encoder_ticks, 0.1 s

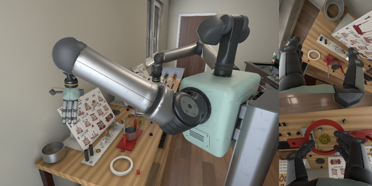R joints 121 29 -118 102 -72 23 40, 536 -161 222, 1 0 -100, -50 87 0, 60, tips 0 -39 145, 23 30 146, 0 39 147, -23 30 146. L joints 134 43 -135 86 -81 26 -87, 576 404 296, 5 8 -100, 87 -50 0, 126, tips 0 75 145, 23 -74 147, 0 -73 147, -23 -74 147. Torso joints 810. Base. Camera -167 599 676, 71 -61 -36, -65 -76 1
3421,2378,700,3208,1230,2307,2506,60,0,-39,145,23,30,146,0,39,147,-23,30,146,3575,2538,510,3022,1126,2341,1055,126,0,75,145,23,-74,147,0,-73,147,-23,-74,147,810,0,0,2048

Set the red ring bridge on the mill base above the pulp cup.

3418,2318,725,3184,1229,2326,2546,112,0,-75,140,23,49,147,0,54,146,-23,49,147,3548,2492,476,2895,1139,2352,972,126,0,75,145,23,-73,147,0,-73,147,-23,-74,147,810,0,0,2048
